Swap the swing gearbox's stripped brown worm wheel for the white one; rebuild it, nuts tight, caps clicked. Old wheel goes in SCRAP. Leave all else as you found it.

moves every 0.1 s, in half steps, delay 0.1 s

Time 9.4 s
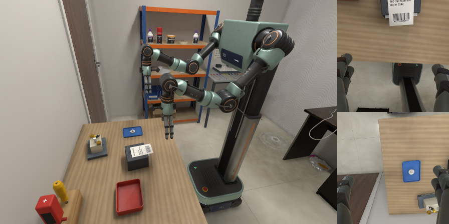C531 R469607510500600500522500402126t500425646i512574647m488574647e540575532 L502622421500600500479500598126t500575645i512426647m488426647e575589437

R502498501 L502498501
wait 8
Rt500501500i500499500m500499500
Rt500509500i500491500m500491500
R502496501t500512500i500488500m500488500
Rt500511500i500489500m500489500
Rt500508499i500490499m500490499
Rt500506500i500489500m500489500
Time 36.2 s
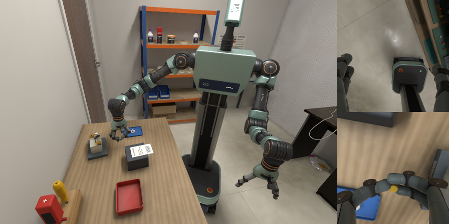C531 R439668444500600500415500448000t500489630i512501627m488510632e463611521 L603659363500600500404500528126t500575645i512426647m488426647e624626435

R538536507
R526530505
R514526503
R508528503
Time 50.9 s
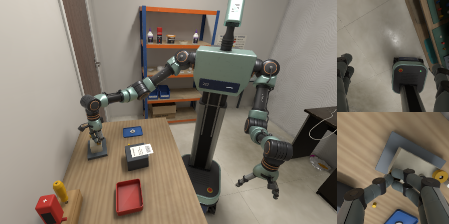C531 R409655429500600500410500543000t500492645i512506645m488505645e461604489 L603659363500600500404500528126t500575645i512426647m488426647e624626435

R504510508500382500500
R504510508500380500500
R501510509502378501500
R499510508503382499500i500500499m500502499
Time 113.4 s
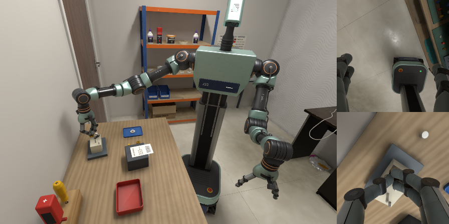C531 R393654442500600500551500586000t500493644i512505645m488506644e455596492 L603659363500600500404500528126t500575645i512426647m488426647e624626435

R506514500500406500500
R508512501500382500500
R509506503499378502500
R509506503500378500500
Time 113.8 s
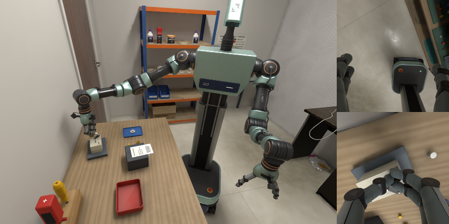C531 R393655442500600500478500598000t500493644i512505644m488506644e455596492 L603659363500600500404500528126t500575645i512426647m488426647e624626435

R507506505500378500500t500499501
R507506505500378500500
R506506506500376500500
R506506506503378499500
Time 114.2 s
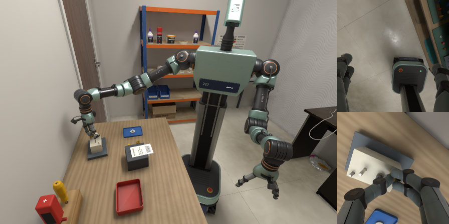C531 R394655443500600499410500544000t500493645i512505644m488506644e455597494 L603659363500600500404500528126t500575645i512426647m488426647e624626435

R506506508502382501500
R504506508500380500500
R503506510500382500500
R501506509503382499500
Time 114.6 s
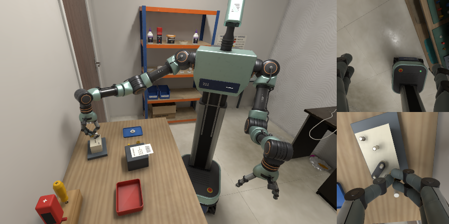C531 R394655443500600499408499461000t500493645i512505644m488506644e455597496 L603659363500600500404500528126t500575645i512426647m488426647e624626435

R500506506502384501500
R500508506500382500500
R498508506500382500500
R496508505502382501500
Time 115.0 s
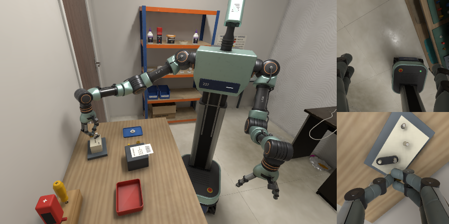C531 R394655444500600499468499405000t500493645i512505644m488506644e455597495 L603659363500600500404500528126t500575645i512426647m488426647e624626435

R497508503502384501500
R495508502500382500500
R496508501500380500500
R496506499500380500500
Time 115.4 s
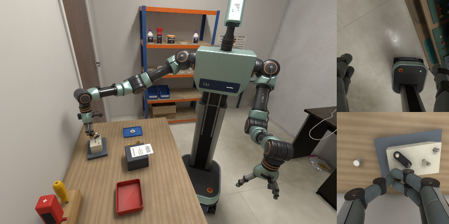C531 R393654444500600500549500413000t500493645i512505644m488506644e455596494 L603659363500600500404500528126t500575645i512426647m488426647e624626435

R499508497500382500500
R499504497500382500500
R499496496500384500500
R501490496500402500500
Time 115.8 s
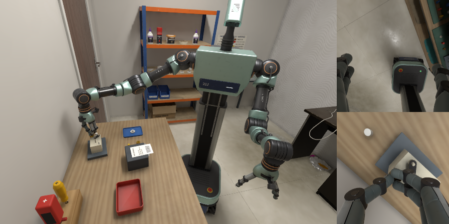C531 R392654444500600500598500479000t500493645i512505645m488506644e455596492 L603659363500600500404500528126t500575645i512426647m488426647e624626435

R503488499500482500500
R504490506499566502500t500500499
R506492506499606502500
R506496506500612500500
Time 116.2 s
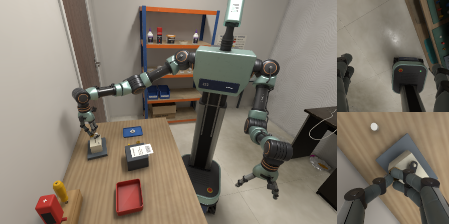C531 R392653444500600500590500457000t500492644i512505645m488507644e455596494 L603659363500600500404500528126t500575645i512426647m488426647e624626435

R505498504500614500500
R507498505500612500500
R507498505500612500500
R507496505500614500500
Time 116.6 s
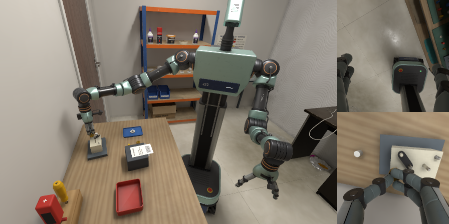C531 R393653444500600500530500405000t500492644i512505645m488507644e455596495 L603659363500600500404500528126t500575645i512426647m488426647e624626435

R508496503498612499500
R508496501498612499500
R508498501500614500500
R506498500500614500500
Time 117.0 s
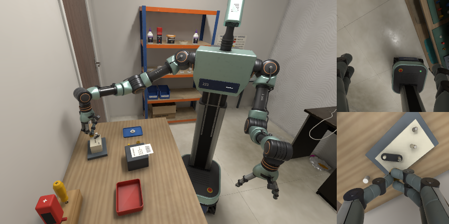C531 R394653444500600500451500413000t500492644i512505645m488507644e455597496 L603659363500600500404500528126t500575645i512426647m488426647e624626435

R507498498500612500500
R505496498500614500500
R505496498500616500500
R505496498500614500500
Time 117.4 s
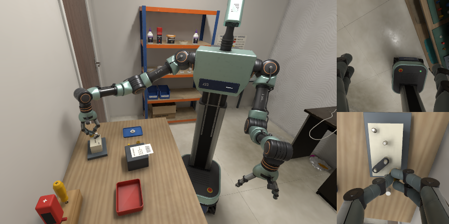C531 R394653444500600500403500476000t500492644i512505645m488507644e455597495 L603659363500600500404500528126t500575645i512426647m488426647e624626435

R503498497500614500500
R503498499500604500500
R503498499500564500500
R504498501500522500500
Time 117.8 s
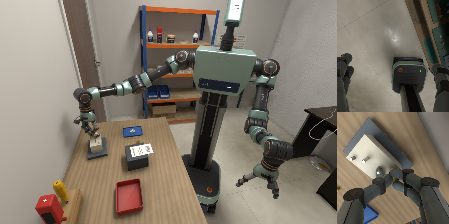C531 R394653443500600500409500542000t500492644i512505645m488507644e455597494 L603659363500600500404500528126t500575645i512426647m488426647e624626435

hold
hold
R501504503499466502500
R501512504499432502500
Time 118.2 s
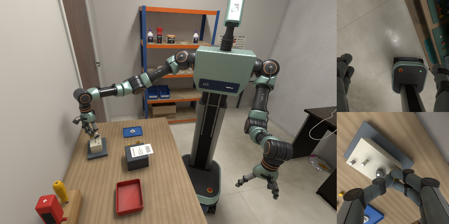C531 R394654443500600500407500536000t500492644i512505645m488507644e455597495 L603659363500600500404500528126t500575645i512426647m488426647e624626435

R502510505500416500500
R504504506500416500500t500501501
R504498506500416500500
R502490505501422498500
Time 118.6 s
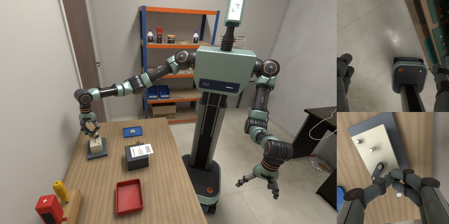C531 R394654443500600499403500476000t500493645i512505645m488506644e455597495 L603659363500600500404500528126t500575645i512426647m488426647e624626435

R502488505501450498500t500500501
R503490503500480500500
hold
Rt500500499
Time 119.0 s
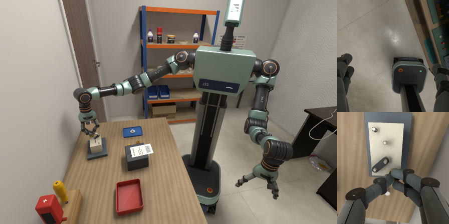C531 R394653444501600500411500455000t500493646i512505645m488506644e455597496 L603659363500600500404500528126t500575645i512426647m488426647e624626435

Rt500494500i500507502m500506502
Rt500485500i500515502m500514502
Rt500485501i500515502m500514502
Rt500490500
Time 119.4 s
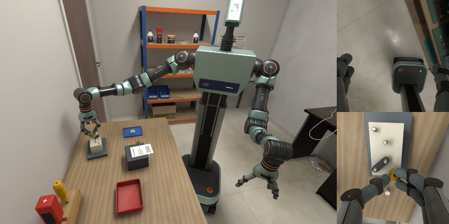C531 R394653444501600500411500455018t500481646i512516647m488517646e455597496 L603659363500600500404500528126t500575645i512426647m488426647e624626435

Ri500505500
hold
hold
hold
R500512500
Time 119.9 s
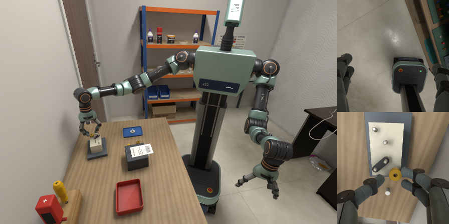C531 R394653444501600500411500455027t500477645i512521647m488521647e455597496 L603659363500600500404500528126t500575645i512426647m488426647e624626435

R498524499
R500520500
R502506501
hold
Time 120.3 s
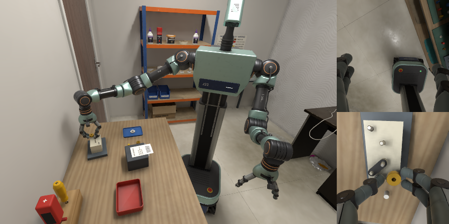C531 R393657443501600500411501455027t500477645i512521647m488521647e456597493 L603659363500600500404500528126t500575645i512426647m488426647e624626435

hold
Rt500504500i500496500m500496500
Rt500505500i500495500m500495500
Rt500505500i500495500m500495500
Rt500505500i500495500m500495500
